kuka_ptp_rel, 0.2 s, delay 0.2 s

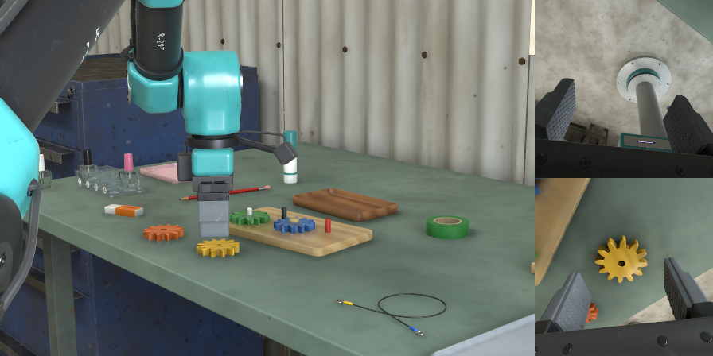R joints -26 63 77 -23 52 98, 700 55 846, -1 0 -100, -83 -56 1, 78. L joints -5 24 105 -25 55 20, 585 305 1033, 0 0 -100, 0 -100 0, 94. Camera -255 -644 1160, 82 53 -21, 54 -84 -2

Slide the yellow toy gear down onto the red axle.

R: PTP_REL {A1 0.56, A2 1.19, A3 -0.25, A4 -0.48, A5 -1.02, A6 0.61}
